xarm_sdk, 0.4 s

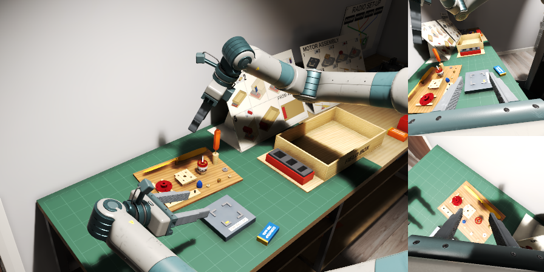R 691 -266 225, 41 -1 -91, -3 -100 0, 70. L 610 -10 137, -49 -79 -37, -85 53 0, 70. Base. Camera 392 681 835, 23 -80 -56, -95 -31 5
right.set_servo_cartesian([691.2, -266.4, 224.8, 180.0, -24.0, -1.5])
right.set_gripper_position(462)
left.set_servo_cartesian([609.9, -10.1, 137.3, 179.4, -68.2, -121.2])
left.set_gripper_position(462)
base.move(0.0, 0.0, 0.0)

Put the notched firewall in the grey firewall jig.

right.set_servo_cartesian([693.0, -263.1, 205.9, 180.1, -19.2, -8.0])
left.set_servo_cartesian([609.6, -9.7, 137.2, 179.3, -68.2, -121.1])
